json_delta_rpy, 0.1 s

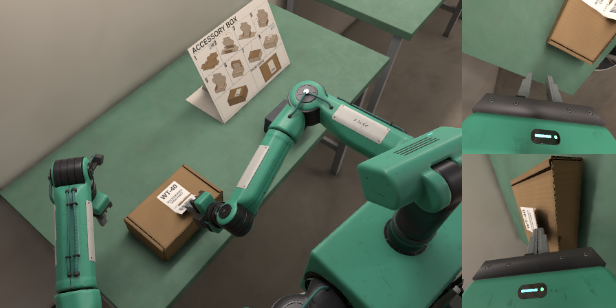R 538 176 951, 79 14 -60, -59 -10 -80, 0. L 630 406 1033, 1 0 -100, -91 -41 0, 30. Base. Camera -2 477 2017, 46 -39 -80, -65 -76 0

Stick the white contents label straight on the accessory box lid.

{"right": {"position": {"x": -0.6, "y": -0.8, "z": -1.1}, "grip": 0.11}}
